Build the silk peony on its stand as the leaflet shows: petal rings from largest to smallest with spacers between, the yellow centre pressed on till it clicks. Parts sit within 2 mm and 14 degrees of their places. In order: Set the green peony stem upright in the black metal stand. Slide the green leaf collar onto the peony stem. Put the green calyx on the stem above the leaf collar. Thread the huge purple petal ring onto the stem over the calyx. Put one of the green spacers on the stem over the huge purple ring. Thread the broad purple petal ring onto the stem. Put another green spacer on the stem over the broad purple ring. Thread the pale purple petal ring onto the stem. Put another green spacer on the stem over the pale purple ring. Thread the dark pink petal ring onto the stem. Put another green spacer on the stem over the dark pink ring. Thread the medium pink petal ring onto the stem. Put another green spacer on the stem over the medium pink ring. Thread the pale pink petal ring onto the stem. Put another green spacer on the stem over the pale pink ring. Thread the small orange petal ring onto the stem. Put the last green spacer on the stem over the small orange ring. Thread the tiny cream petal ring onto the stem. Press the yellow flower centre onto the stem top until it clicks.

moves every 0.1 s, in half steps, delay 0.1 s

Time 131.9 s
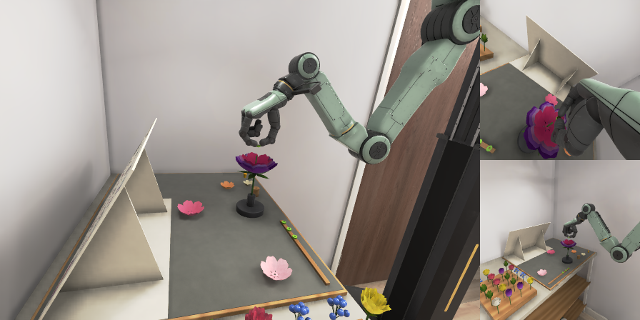C517 R516539419501600499403501474000t522541629i525567631m508552585r487549575e610537439

hold
Ri501497498
R500504500
R503514497
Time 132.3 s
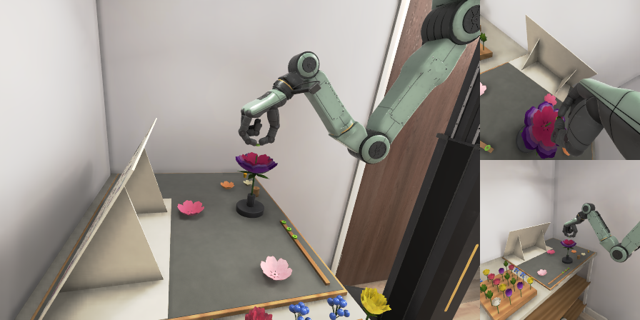C517 R516539419501600500403501474000t522541629i525566631m508552585r487549575e609536439

R503524495
R501524494
R501520496
R500516498
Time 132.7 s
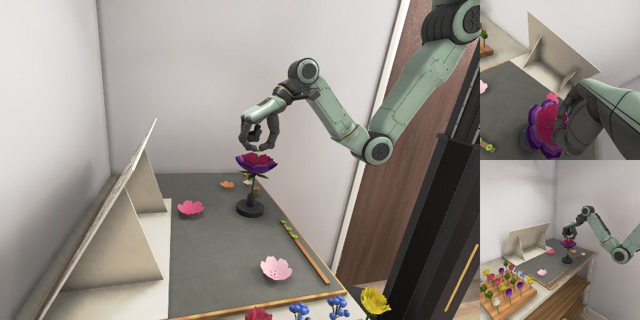C517 R516544418501600500403501474000t522541629i525566631m508552585r487549575e612537439

R500512500
R500508502
R500508502
R500508500
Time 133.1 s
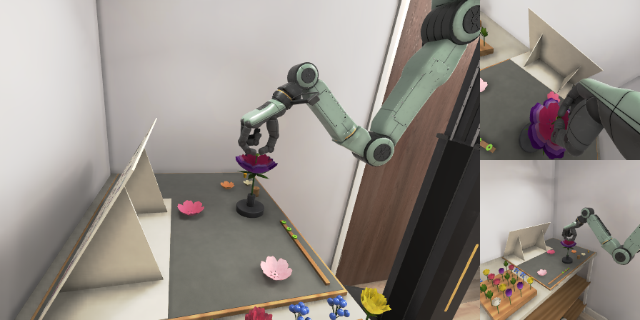C517 R516546418501600500403501474000t522541629i525566631m508552585r487549575e613538439

R498506500
hold
R500500500
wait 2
R499510504
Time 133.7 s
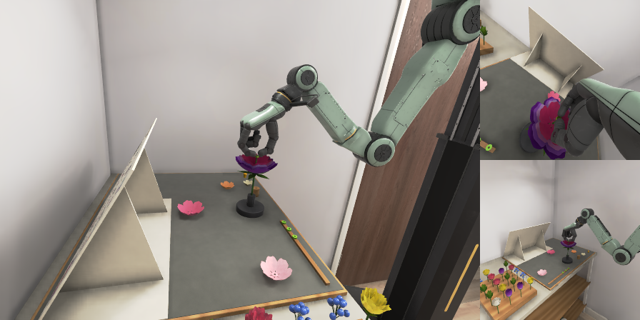C517 R516547418501600500403501474000t522541629i525566631m508552585r487549575e614538439

R499520506t500501500i500498499
R499516504i500499500
Rt500499500i500501500
hold
